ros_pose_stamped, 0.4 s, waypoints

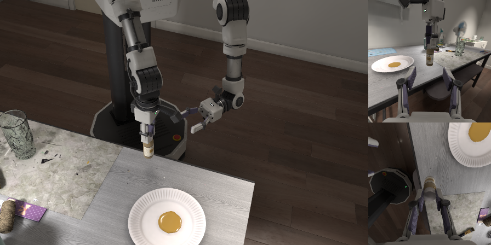R 630 -223 151, 0 1 -100, 65 -76 -1, 26. L 603 -66 113, 19 -98 -1, -98 -19 1, 62. Camera 1295 -514 939, -60 38 -71, 47 88 7
right_pose: {position: {x: 0.6305, y: -0.2234, z: 0.1515}, orientation: {x: -0.939, y: -0.344, z: 0.000, w: 0.004}}
right_gripper: {position: 0.0263}
left_pose: {position: {x: 0.6029, y: -0.0660, z: 0.1133}, orientation: {x: 0.547, y: -0.451, z: 0.542, w: 0.451}}
left_gripper: {position: 0.0617}

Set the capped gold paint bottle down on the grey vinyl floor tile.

right_pose: {position: {x: 0.6184, y: -0.3302, z: 0.1415}, orientation: {x: -0.938, y: -0.347, z: -0.001, w: 0.001}}
right_gripper: {position: 0.0002}
left_pose: {position: {x: 0.6004, y: -0.0621, z: 0.1173}, orientation: {x: 0.542, y: -0.455, z: 0.541, w: 0.455}}
